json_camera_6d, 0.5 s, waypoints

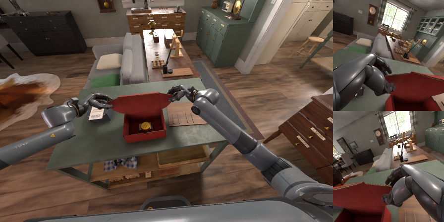R 21 -80 677, -82 33 46, 4 -77 63, 30, tips 17 23 124, 26 70 124, 6 70 125, -15 70 121. L -297 -41 637, 77 14 62, 36 72 -60, 30, tips 17 -24 124, 26 -70 125, 6 -70 124, -15 -70 121. Base. Head -4 50. Camera 650, 0 -64 -77
{"right": {"position": [0.021, -0.080, 0.677], "rotation": [-0.566, -0.539, -0.623, 0.039, -0.773, 0.633], "gripper": 0.030, "thumb": [0.017, 0.023, 0.124], "index": [0.026, 0.070, 0.124], "middle": [0.006, 0.070, 0.125], "ring": [-0.015, 0.070, 0.121]}, "left": {"position": [-0.297, -0.041, 0.637], "rotation": [0.529, -0.683, -0.503, 0.357, 0.717, -0.599], "gripper": 0.030, "thumb": [0.017, -0.024, 0.124], "index": [0.026, -0.070, 0.125], "middle": [0.006, -0.070, 0.124], "ring": [-0.015, -0.070, 0.121]}, "base": [0.000, 0.000, 0.000], "head": [-0.069, 0.873]}

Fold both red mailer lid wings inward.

{"right": {"position": [0.020, -0.079, 0.677], "rotation": [-0.567, -0.539, -0.623, 0.040, -0.773, 0.633], "gripper": 0.018, "thumb": [0.017, 0.030, 0.124], "index": [0.025, 0.064, 0.124], "middle": [0.006, 0.063, 0.125], "ring": [-0.014, 0.063, 0.121]}, "left": {"position": [-0.296, -0.041, 0.637], "rotation": [0.534, -0.674, -0.511, 0.351, 0.726, -0.591], "gripper": 0.018, "thumb": [0.017, -0.030, 0.124], "index": [0.025, -0.063, 0.125], "middle": [0.006, -0.064, 0.124], "ring": [-0.014, -0.063, 0.121]}, "base": [0.000, 0.000, 0.000], "head": [-0.070, 0.873]}
